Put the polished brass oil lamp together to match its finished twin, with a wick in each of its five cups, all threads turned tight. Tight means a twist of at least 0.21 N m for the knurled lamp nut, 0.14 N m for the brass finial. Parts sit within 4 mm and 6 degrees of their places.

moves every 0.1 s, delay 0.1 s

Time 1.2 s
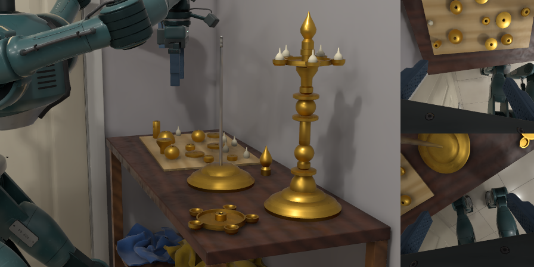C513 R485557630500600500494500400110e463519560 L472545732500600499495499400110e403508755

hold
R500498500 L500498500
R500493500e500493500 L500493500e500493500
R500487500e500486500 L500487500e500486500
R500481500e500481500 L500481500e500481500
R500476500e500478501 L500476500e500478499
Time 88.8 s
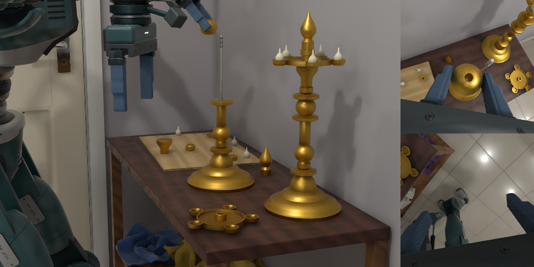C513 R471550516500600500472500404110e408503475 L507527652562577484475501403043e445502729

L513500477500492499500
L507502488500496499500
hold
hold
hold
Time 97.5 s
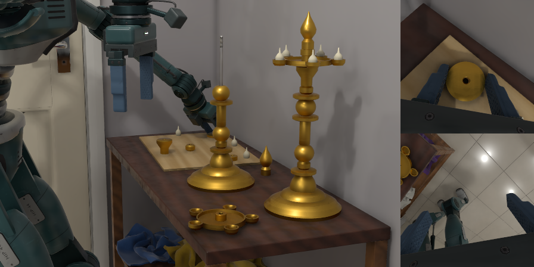C513 R470551516500600500472500404110e408502475 L511619765546577544569500428055e428529734

L499477497
L498465488500502499500e488477513
L498459476500506499500
L497458467500508500500
L496460462500508500500
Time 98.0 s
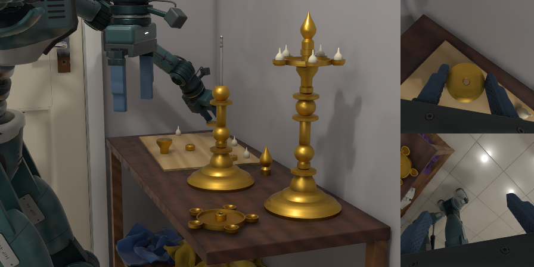C513 R470550516500600500472500404110e408502475 L511606759549576542566500425054e422520739

L496461459500509500500
L496460459500509500500
L496461459500509500500
L496461459500509500500
L497461459500509500500
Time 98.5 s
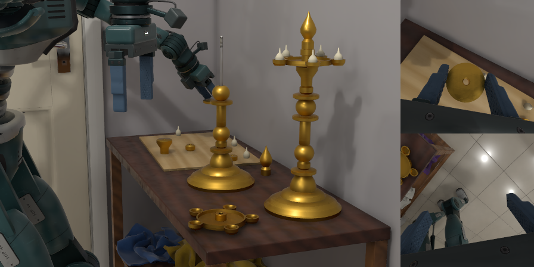C513 R470551516500600500472500404110e408502475 L509585738554577534554500416054e414512742

L496460458500509500500
L496460458501509500500
L496461459500510500500
L496462459500510500500
L496461459500509500500
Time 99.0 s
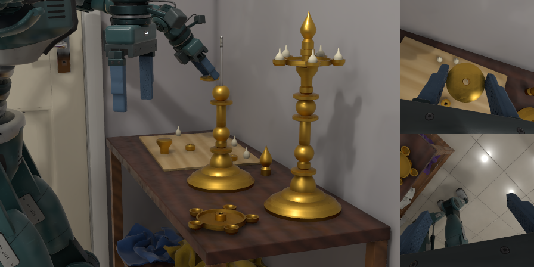C513 R470551516500600500472500404110e408502475 L507564716559577525539500408054e412509743

L496461459500509500500e514493497
L496461459500509500500e516491497
L496462459500509500500
L496462458500509500500
L497464457500509500500
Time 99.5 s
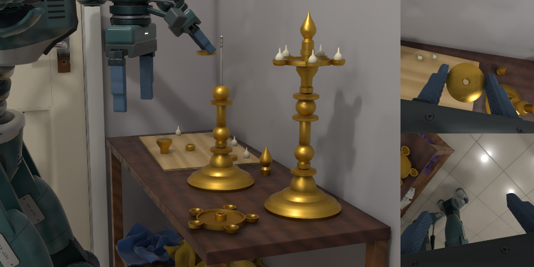C513 R470551516500600500472500404110e408502475 L505544695563577515523500403054e419505742

L499467455500509500500
L502473452500510500500
L505478448500510500500e541489477
L509487447500510500500e541491474
L512493446500510499500e540493470
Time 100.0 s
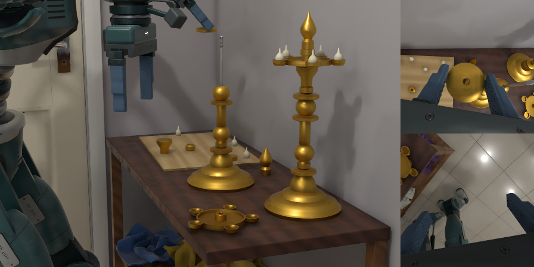C513 R470550516500600500472500404110e408502475 L505528670564577504506500400054e438501734

L513500449499509499500e535497470
L513502454499508500500
L510503466500506500500
L507503478500504500500
L503502490
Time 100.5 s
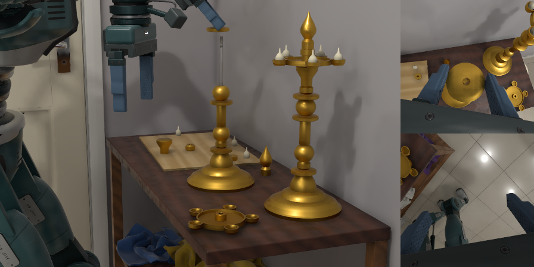C513 R471551516500600500472500404110e408503475 L512527645564577494491500400054e455499719

hold
hold
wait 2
L501501500
L502503500
L502505500
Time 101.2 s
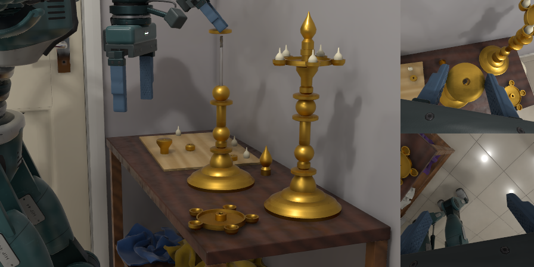C513 R470551516500600500472500404110e408503475 L513528642564577493489500401054e457500717

L501505500
L500505500
L499505500
hold
L500501500
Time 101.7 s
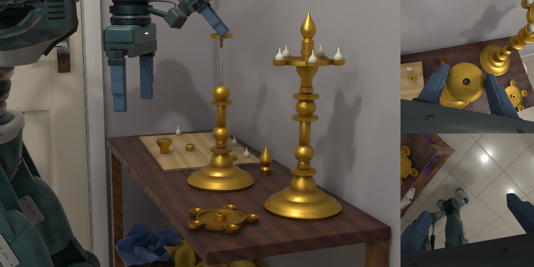C513 R470551516500600500472500404110e408503475 L513530642564577493489500401054e457501717

hold
hold
L500509500
L500521500
L500535500
L500542500e497518503
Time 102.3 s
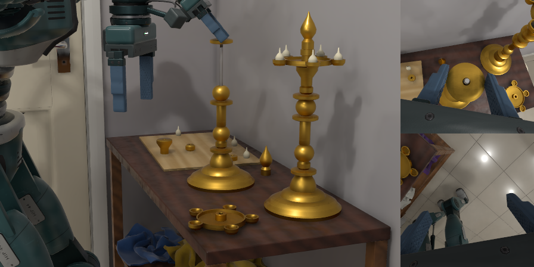C513 R470551516500600500472500404110e408503475 L513535642564577493489500401054e457503717

L499544500
L499540500
L499531500
L500520500
L500510500
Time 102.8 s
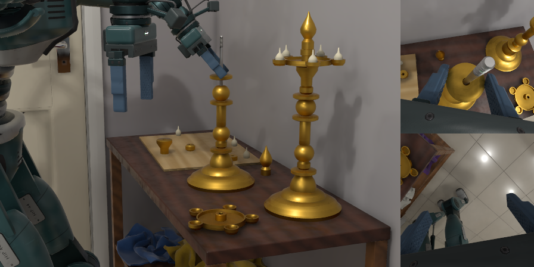C513 R471551516500600500472500404110e408503475 L513556642564577494489500401054e456514718

L500505500499500500517
hold
L499500500500500500500
hold
hold
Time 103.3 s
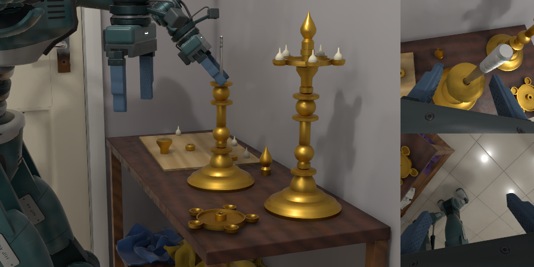C513 R470551516500600500472500404110e408503475 L513559642564576493489500401071e455515718

hold
L495493501
L488485502
L479476504500499500500
L473474508500498500473e494485508
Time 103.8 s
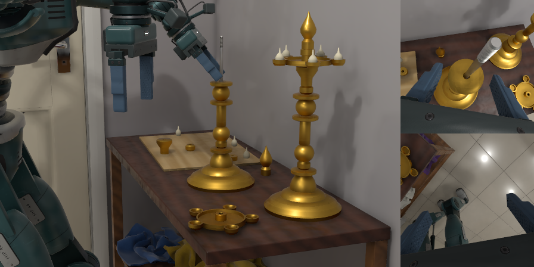C513 R470551516500600500472500404110e408503475 L510555643564576493489500401071e454514719

L476490522500492500500e487492515
L482510536500486500500e481502517
L486524544500482501500
L488528545500482501500
L489529544500482500500
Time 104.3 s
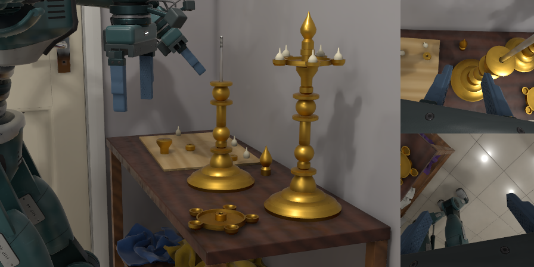C513 R470550516500600500472500404110e408503475 L499556658564577506511499401044e446512727

L489530543501482500500
L489532541501482500500
L489533539500482500500e481507510
L489535538500482501500
L490535538500482501500
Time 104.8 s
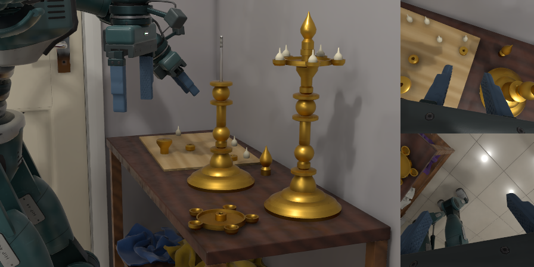C513 R470551516500600500472500404110e408503475 L493573680559576527542500409044e434518734

L490537537500482500500
L489537536500482500500
L489537535500482500500
L490537534500483500500
L491533529500485500500e497506499
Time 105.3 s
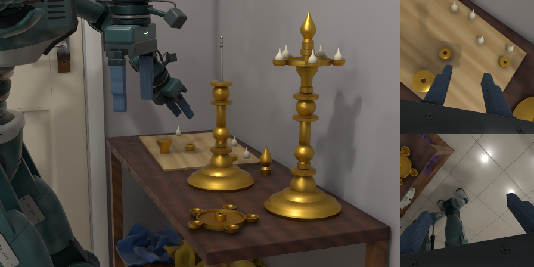C513 R470550516500600500472500404110e408503475 L487593700546576545569500428044e427523736

L492527524500487501500
L495517515500492500500
L497510508500495500500
L499503504
hold
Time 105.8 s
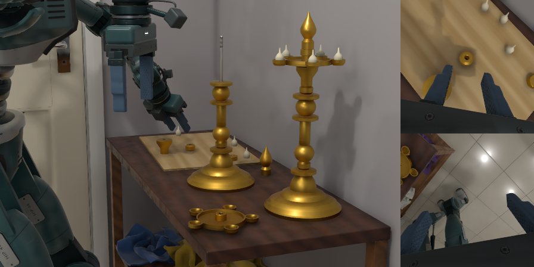C513 R470551516500600500472500404110e408502475 L484603709538576552581500441044e425526736

hold
hold
L503507504
L507514509
L512523516
L515528519499500500500
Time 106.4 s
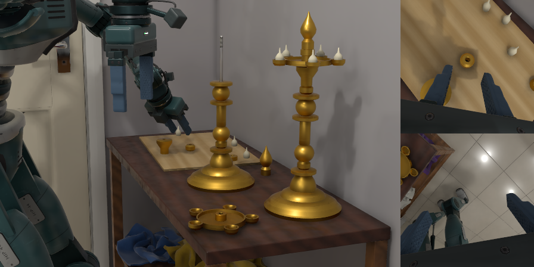C513 R470551516500600500472500404110e408502475 L485606711538576552581500441044e425527735

L514526517
L510520513
L507512509
L504507505
hold
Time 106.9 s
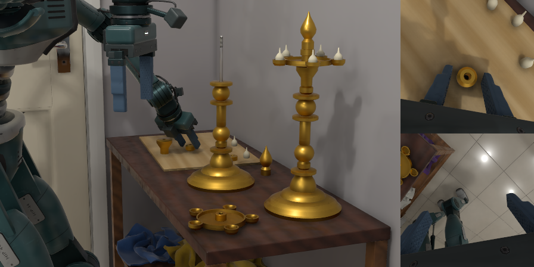C513 R470551516500600500472500404110e408502475 L491618719538577552581500441044e427531733

hold
L500500500
L500500500500500500460
L500500500500500500460
L500500500500500500460
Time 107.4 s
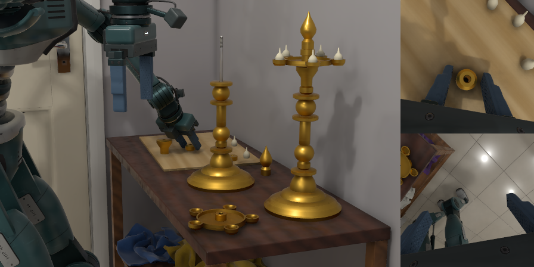C513 R470551516500600500472500404110e408502475 L492618720538577552581500441038e427531733

L500500500500500500467
hold
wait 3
L500489500
L500477498500501500500e498486507
L503464491500505500500
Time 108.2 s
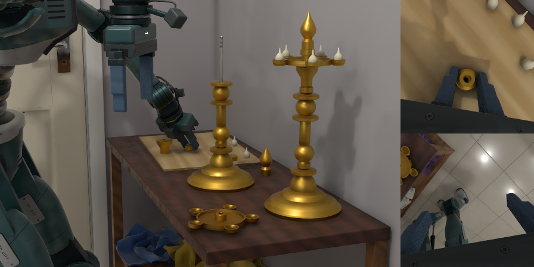C513 R470551516500600500472500404110e408502475 L491617719538577551581500441028e427530734

L505456483501508500500
L507453476501510500500
L508453471500512500500
L509454470500514500500
L509454469500514500500e504485502
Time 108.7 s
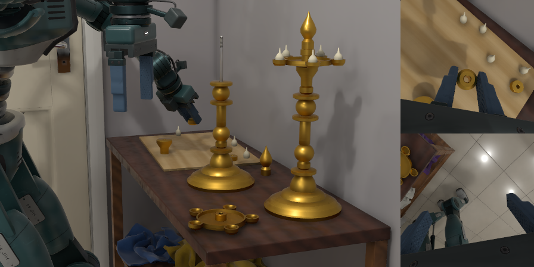C513 R470550516500600500472500404110e408503475 L494595710545577545571500429028e425522737

L509454469500514500500e507485500
L509454469501513500500e509488499
L508454469501513500500e510489498
L508454469500513500500e511486498
L509454469500514500500
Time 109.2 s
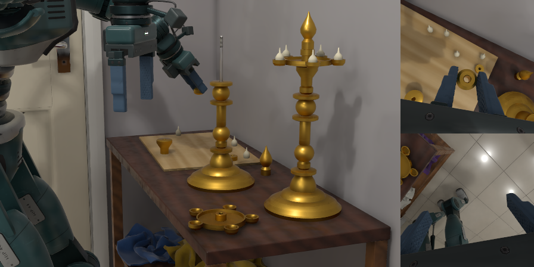C513 R470551516500600500472500404110e408503475 L499570693555577533551501414028e428515737

L509454469500514500500
L508454469500513500500
L508454468500513499500
L509455467500514499500
L509457466500514500500e521481488
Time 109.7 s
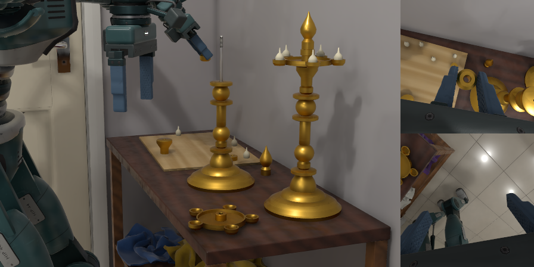C513 R470551516500600500472500404110e408503475 L504545676561577518528500404028e437507734

L510462461500515500500e523481484
L511468456500516500500e527486478
L512480452500515500500e528490476
L512489451500514500500
L509498461500511500500
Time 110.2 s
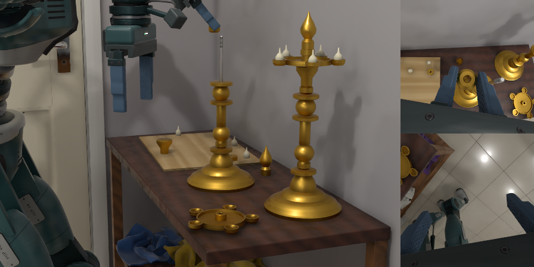C513 R470551516500600500472500404110e408503475 L510527655564577501501500400028e450499724

L506502473499508499500
L503503487
L501501496
hold
hold
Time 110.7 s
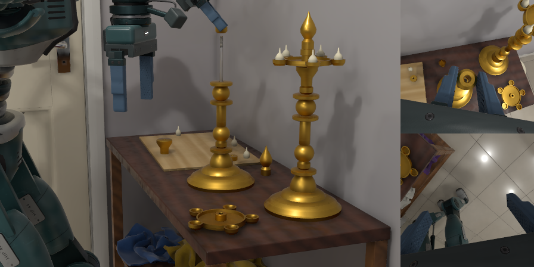C513 R470551516500600500472500404110e408503475 L513527642564577493489500401028e457499717

L500501500
L500503500
L500505500
L500506500
L500506500
L500505500
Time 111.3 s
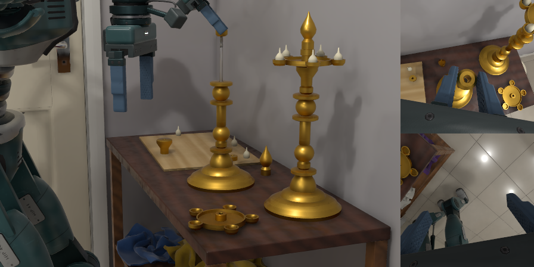C513 R470551516500600500472500404110e408503475 L513529642564577493489500401028e457500717

L500504500
hold
hold
hold
L500509501
L500519501
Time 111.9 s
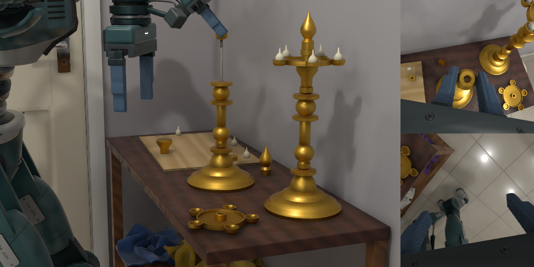C513 R470551516500600500472500404110e408503475 L513531642564577493489500401028e457501718

L500532500
L500540500e498516501
L500541500
L500536500
L500527500
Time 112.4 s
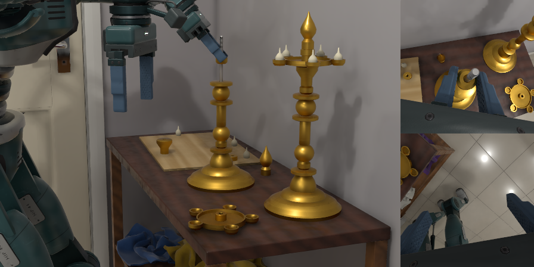C513 R470551516500600500472500404110e408503475 L513547642564576493489500401028e456509718

L500518500
L500509500
L500504500500500501515
hold
L500500500500500500500
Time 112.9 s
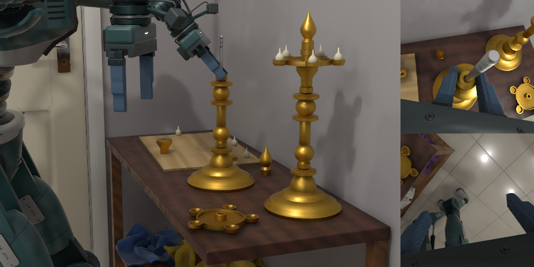C513 R470550516500600500472500404110e408503475 L513556642564577493489500401029e455514718

hold
hold
hold
L494493501
L487485502
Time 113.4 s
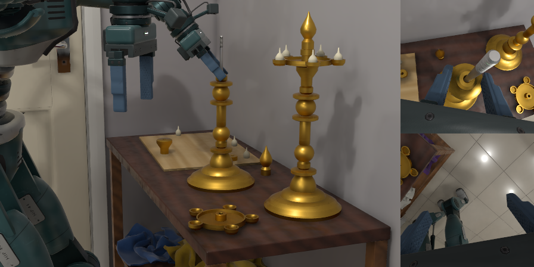C513 R470551516500600500472500404110e408503475 L513556642564577493489500401043e455514718

L478475505500501500500
L472473510500503500517
L474489521500509500500
L481510530500515500500
L485522535500518500500e442501540
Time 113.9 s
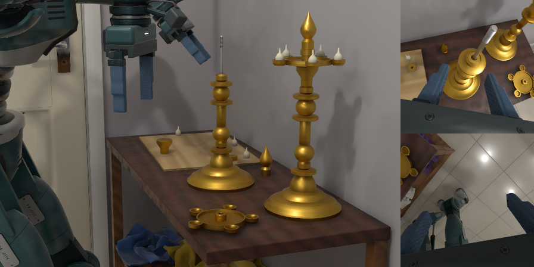C513 R470551516500600500472500404110e408503475 L501548649563577487480500402058e448509726

L486524535500519500500e440497534
L486525534500519500500e441494528
L486525535500519500500
L487524535500519500500
L487525535500518500500
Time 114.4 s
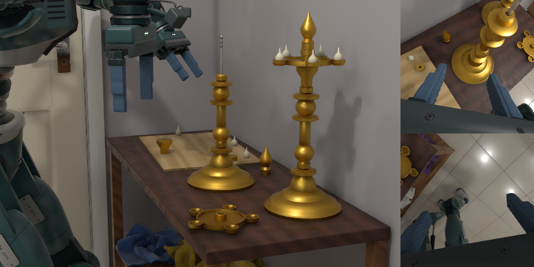C513 R470551516500600500472500404110e408503475 L493561667555577466448500415060e417508742

L487525535500518500500
L487525536500519499500
L486525536500519499500
L486525536501519500500
L486525535501519500500
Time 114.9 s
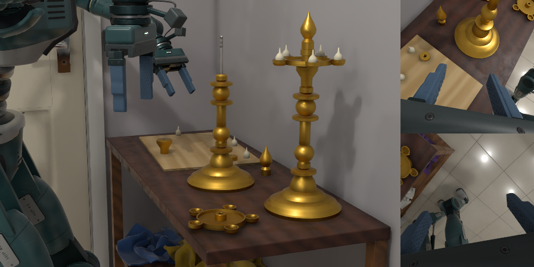C513 R470550516500600500472500404110e408503475 L486574687541576450423500437060e400506745

L486525535500519500500
L485525536500519500500
L485525536500520500500
L485525536500519499500
L486524535500518499500
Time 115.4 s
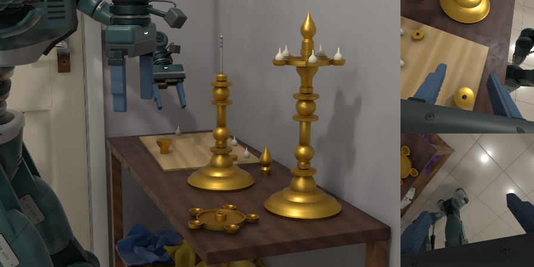C513 R470550516500600500472500404110e408503475 L477588706521576439406499467060e400507745

L488521531501516500500
L490517525501513500500
L493511516501508500500
L497506508500504500500
L498504505500503500500
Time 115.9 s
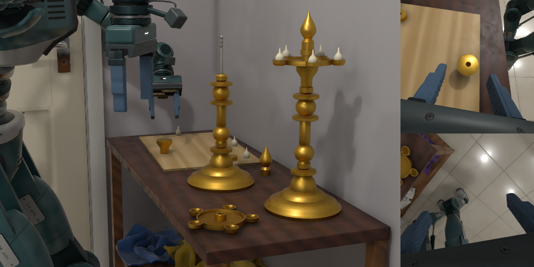C513 R470550516500600500472500404110e408503475 L472596719507577436401500489060e407511744

L498503505
L498503505501502500500
L499503504501502500500
L499502502500502500500
hold
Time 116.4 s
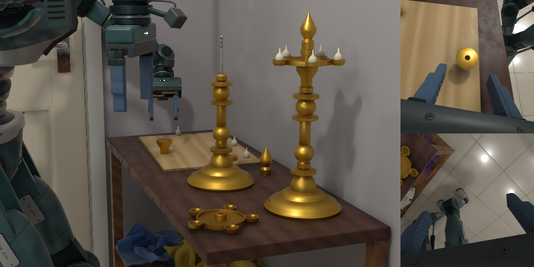C513 R470551516500600500472500404110e408503475 L471598721504577436400500493060e408512744

hold
hold
L501506495
L501514488
L501523480
L501528475e514509496
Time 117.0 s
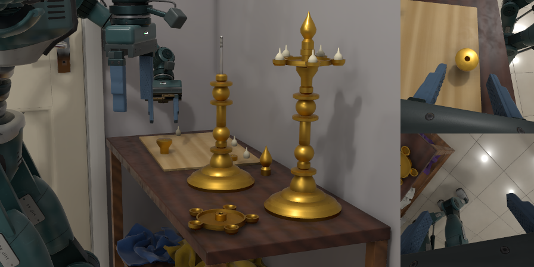C513 R470551516500600500472500404110e408503475 L471601719504577436400500494060e409513743

L502526477500499500500
L502520483
L500513489
L500507494
hold
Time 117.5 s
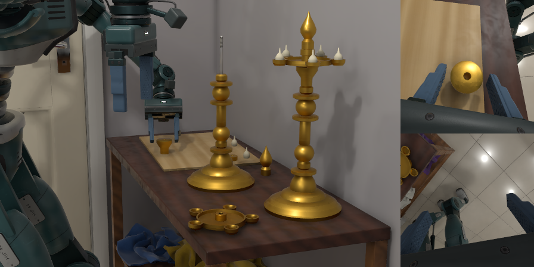C513 R470551516500600500472500404110e408503475 L472612708504577436400500493060e415518741

L500501499
hold
L500500500500500500460
L500500501500500500460
L500500501500500500460
L500500500500500500460
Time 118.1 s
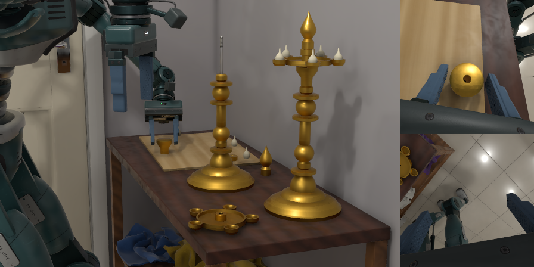C513 R470551516500600500472500404110e408503475 L472613708504577436400500493051e415518741

L500500500500500500490
L500500500500500500490
L500500500500500500490
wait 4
L500489499
L501476498500499500500
L506462491500495500500
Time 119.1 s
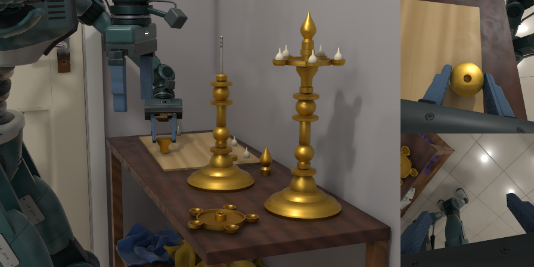C513 R471551516500600500472500404110e408503475 L472610708505577436400500493046e415518741

L510454483500490500500
L514451476500485500500
L516451473499483500500
L517452472499482500500
L517452473499482500500
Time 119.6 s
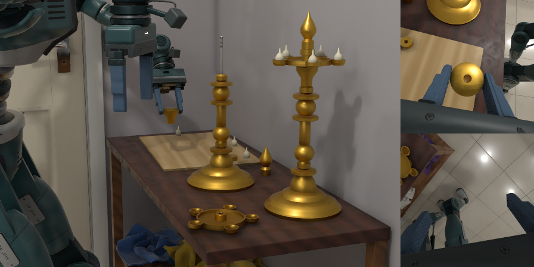C513 R470551516500600500472500404110e408503475 L479586697519577439405500470046e404508744

L517452472499482500500
L517452472499482500500
L517452473500481500500
L516453473500481501500
L516454473499482501500
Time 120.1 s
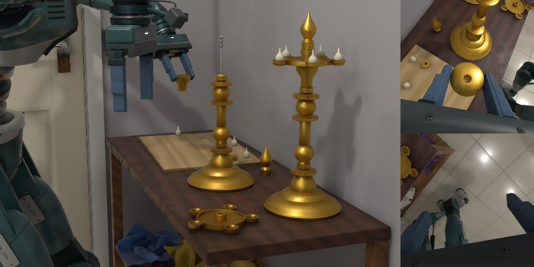C513 R470551516500600500472500404110e408503475 L488561683539577450420501440046e400505745

L516453473499482500500e523496499
L516453473499481500500e530493497
L517453474499481500500e537490493
Re500499500 L517455473499481500500e544487489
L518458471500481500500e550484484
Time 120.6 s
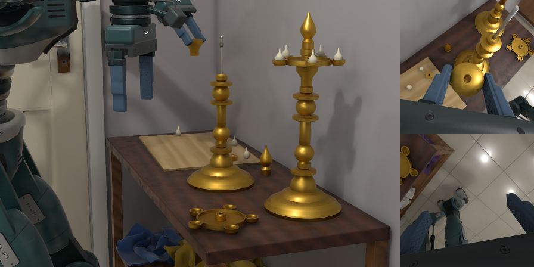C513 R470550516500600500472500404110e408502475 L497536669553577465444500417046e414502743

L519465468500481500500e556481475
L521472465499480500500
L522482462499480500500
L522491461499482500500
L518499467500486500500
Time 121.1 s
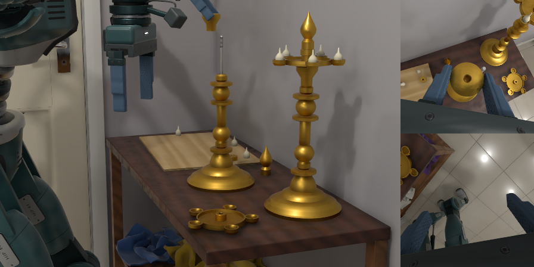C513 R470550516500600500472500404110e408503475 L508521650562577486477500403046e443492730

L512502477500491500500
L506502489499495500500
L501501497
hold
hold
